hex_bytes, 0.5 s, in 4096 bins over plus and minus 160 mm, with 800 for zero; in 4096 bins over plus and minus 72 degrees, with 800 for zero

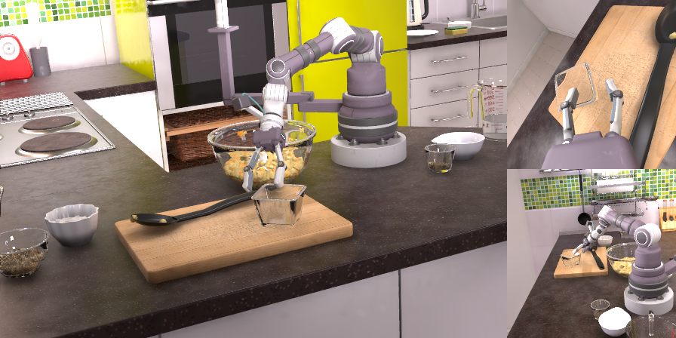R -12 392 1201, -17 65 -74, -91 18 38, 48. Camera 480, -2 29 96, 100 7 0

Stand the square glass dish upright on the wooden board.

9077894CE74B8009AB7BB
